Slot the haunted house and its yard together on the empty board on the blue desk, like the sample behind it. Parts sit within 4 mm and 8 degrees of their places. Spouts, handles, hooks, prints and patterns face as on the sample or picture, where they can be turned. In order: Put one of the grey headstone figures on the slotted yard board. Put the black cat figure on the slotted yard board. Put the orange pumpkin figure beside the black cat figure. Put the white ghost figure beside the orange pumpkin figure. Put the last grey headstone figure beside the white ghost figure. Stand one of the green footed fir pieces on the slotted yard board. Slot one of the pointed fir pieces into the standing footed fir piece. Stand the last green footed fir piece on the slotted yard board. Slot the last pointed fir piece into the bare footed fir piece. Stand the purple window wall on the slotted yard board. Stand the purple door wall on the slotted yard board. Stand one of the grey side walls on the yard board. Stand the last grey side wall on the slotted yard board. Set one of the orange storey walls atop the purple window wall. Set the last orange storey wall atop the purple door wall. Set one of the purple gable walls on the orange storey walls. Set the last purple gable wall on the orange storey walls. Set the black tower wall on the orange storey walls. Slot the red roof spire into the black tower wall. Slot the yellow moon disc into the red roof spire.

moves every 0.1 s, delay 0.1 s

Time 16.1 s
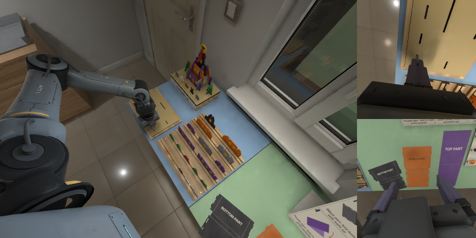C563 R602649199500600500568500426094e589528146 L461699340500600500583500556003e400588335 E547563

L501504499
L500504499
L500504500
L500504500
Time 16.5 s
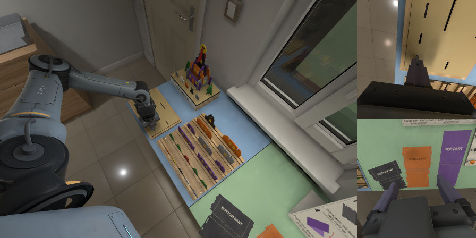C563 R602649199500600500568500426094e589528146 L461701340500600500583500555003e400589335 E547563

L500504499
L500505499
L500505500
L500505500
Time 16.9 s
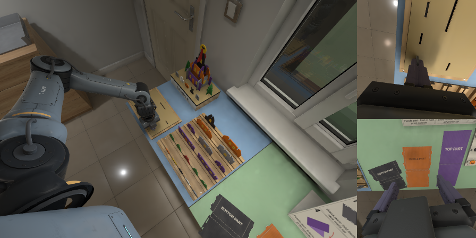C563 R602649199500600500568500426094e589528146 L461702340500600500583500555003e401590335 E547563

L500505499
L500505499
L500504499
hold
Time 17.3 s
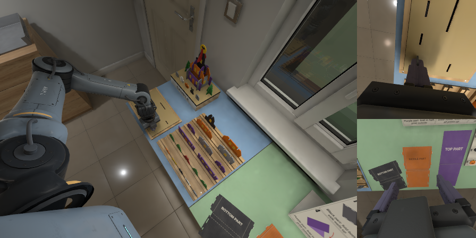C563 R602649199500600500568500426094e589528146 L461703340500600500583500555003e401591335 E547563

hold
L500503499500500500525
L500502500
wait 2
L500500500
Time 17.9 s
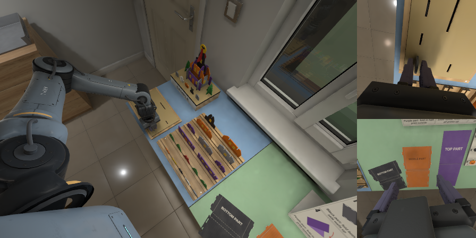C563 R602649199500600500568500426094e589528146 L461704340500600500583500555028e401591335 E547563

hold
hold
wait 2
L500493500
L500487500
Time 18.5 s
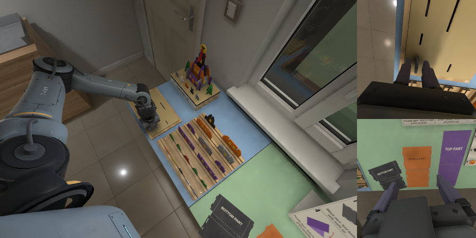C563 R602649199500600500568500426094e589528146 L461703340500600500583500555028e401590335 E547563

L500483501
L501481499
L504483493
L509487486
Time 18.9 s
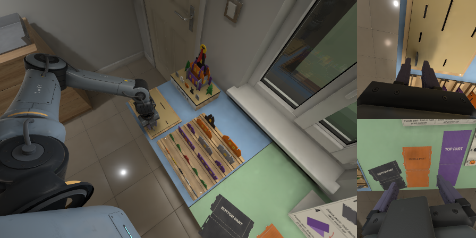C563 R602649199500600500568500426094e589528146 L462695339500600500583500555028e399587335 E547563

L517491476
L523493467e518508506
L526495462e524511507
L527496460
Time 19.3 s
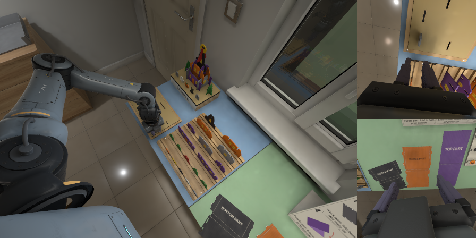C563 R602649199500600500568500426094e589528146 L471691325500600501583499555028e406590337 E547563

L528498459
L528500458
L528500459e543516503
L528501459e551507505
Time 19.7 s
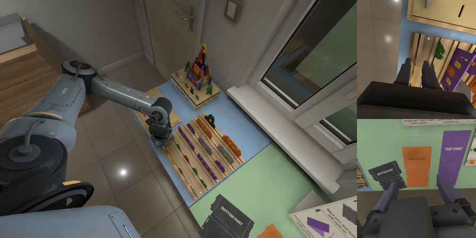C563 R602649199500600500568500426094e589528146 L484691306500600500583500555028e422598338 E547563

L528501459e557500504
R500500500 L527501459e560496501
L526502461e562492497
L523502465e555495492
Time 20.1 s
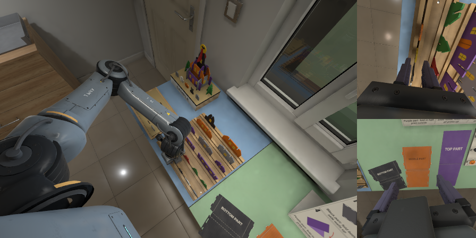C563 R602649199500600500568500426094e589528146 L496691288500600501583499555028e449597339 E547563

L517501474e538500491
L511501483e525499493
L505501492e515495497
Le507494499
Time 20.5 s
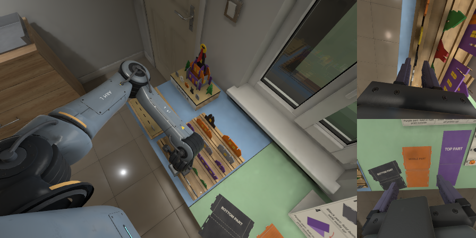C563 R602649199500600500568500426094e589528146 L501692280500600501583499555028e462596336 E547563

L500501500
hold
hold
hold
L500505500
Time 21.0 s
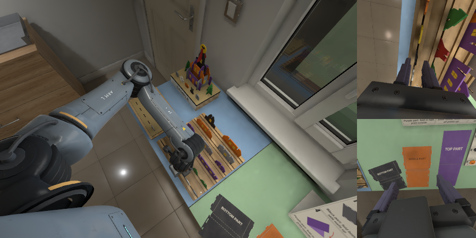C563 R602649199500600500568500426094e589528146 L501692280500600500583500555028e462595336 E547563

L500511499
L499514499
L499515500
L500513501
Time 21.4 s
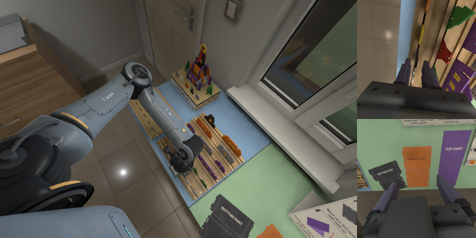C563 R602649199500600500568500426094e589528146 L501697280500600500583500555028e462599335 E547563

L500510500500500500472
L500507500
L500504500
L500502500
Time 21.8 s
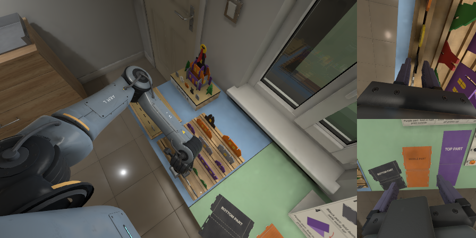C563 R602649199500600500568500426094e589528146 L501701280500600500583500555018e462600334 E547563

hold
hold
L500494500
L500487500
